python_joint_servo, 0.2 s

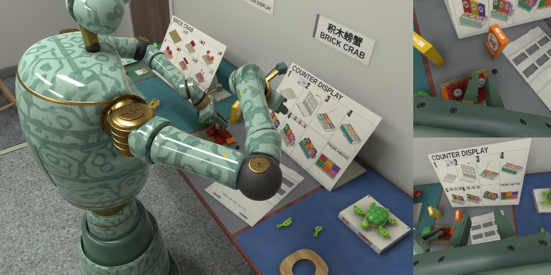R joints 97 67 -79 131 -145 86 33, 509 -247 327, 69 12 -71, 17 -98 0, 44. L joints 72 28 -95 108 46 -69 -98, 500 10 90, 55 -35 -76, -55 -84 -1, 14. Torso joints 329. Base. Camera -123 -872 956, 39 64 -66, 85 -53 0
right.servo_j([1.687, 1.163, -1.380, 2.278, -2.528, 1.496, 0.572])
right.gripper.move(0.044)
left.servo_j([1.259, 0.484, -1.660, 1.887, 0.804, -1.205, -1.712])
left.gripper.move(0.014)
torso.move(0.329)
base.move(0.000, 0.000, 0.000)

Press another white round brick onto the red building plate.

left.servo_j([1.257, 0.484, -1.661, 1.882, 0.801, -1.201, -1.714])
left.gripper.move(0.000)
